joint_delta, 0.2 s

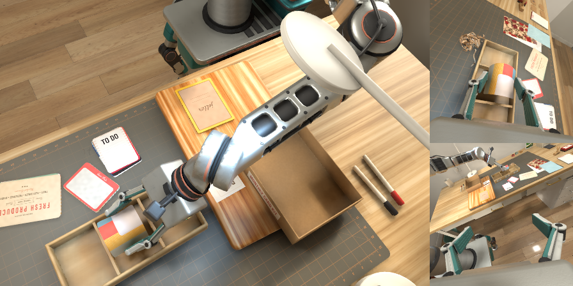R joints 47 36 -29 121 -120 97 -42, 483 -76 1037, 9 80 -59, 97 -19 -12, 144. L joints 43 67 -45 68 -100 46 -19, 689 640 828, 69 -13 -72, 3 -98 20, 71. Torso joints 267. Camera 667 861 1532, -28 -37 -88, -86 51 6

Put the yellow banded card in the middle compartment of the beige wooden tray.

R500500500500500500500501 L482484502481513477486499
